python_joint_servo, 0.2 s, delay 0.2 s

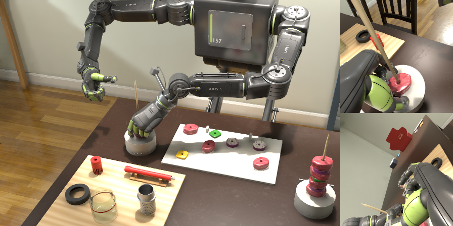R joints 80 81 -100 100 -141 -32 -41, 511 -285 211, 18 98 13, 98 -17 -6, 34, tips 16 13 109, 15 81 110, 7 43 74, -10 40 66, -21 39 60. L joints 78 3 -83 72 67 -52 49, 524 -180 67, -19 -32 -93, -86 50 0, 32, tips 15 -15 125, 15 -80 125, 6 -44 67, -10 -41 58, -22 -40 54. Torso joints 287. Base. Camera 1466 360 917, -74 -34 -59, -38 92 -5
right.servo_j([1.392, 1.414, -1.751, 1.745, -2.456, -0.567, -0.711])
right.gripper.move(0.034)
right.move_thumb(0.016, 0.013, 0.109)
right.move_index(0.015, 0.081, 0.110)
right.move_middle(0.007, 0.043, 0.074)
right.move_ring(-0.010, 0.040, 0.066)
right.move_little(-0.021, 0.039, 0.060)
left.servo_j([1.366, 0.046, -1.442, 1.261, 1.165, -0.902, 0.854])
left.gripper.move(0.032)
left.move_thumb(0.015, -0.015, 0.125)
left.move_index(0.015, -0.080, 0.125)
left.move_middle(0.006, -0.044, 0.067)
left.move_ring(-0.010, -0.041, 0.058)
left.move_little(-0.022, -0.040, 0.054)
torso.move(0.287)
base.move(0.000, 0.000, 0.000)

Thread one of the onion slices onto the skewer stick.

right.servo_j([1.392, 1.414, -1.751, 1.745, -2.455, -0.567, -0.713])
right.move_thumb(0.016, 0.014, 0.110)
right.move_index(0.016, 0.080, 0.110)
right.move_middle(0.007, 0.044, 0.074)
right.move_ring(-0.010, 0.040, 0.065)
right.move_little(-0.021, 0.039, 0.059)
left.servo_j([1.379, 0.100, -1.439, 1.273, 1.216, -0.896, 0.803])
left.move_thumb(0.015, -0.014, 0.125)
left.move_index(0.015, -0.079, 0.125)
left.move_middle(0.006, -0.044, 0.073)
left.move_ring(-0.010, -0.041, 0.064)
left.move_little(-0.021, -0.040, 0.058)
